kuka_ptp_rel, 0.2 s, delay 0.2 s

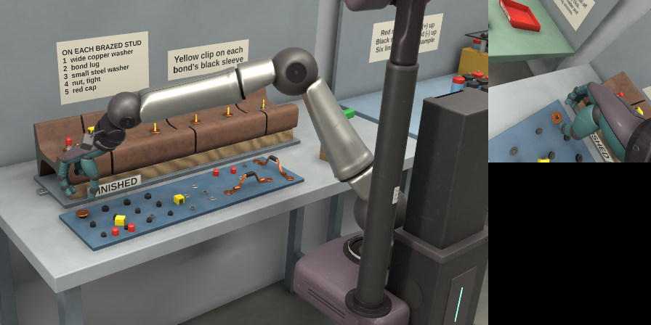R joints -35 37 24 70 -38 44 40, 506 481 872, 0 0 -100, 87 50 0, 39, tips 15 20 125, 24 73 125, 6 74 125, -10 40 66, -21 39 59. Torso joints 472. Base. Camera -711 1003 1539, 71 -57 -41, -61 -79 4

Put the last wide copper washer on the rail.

PTP_REL {A1 -0.55, A2 0.82, A3 -1.16, A4 1.68, A5 -1.00, A6 -2.43, A7 1.64}
GRIP(38.5)
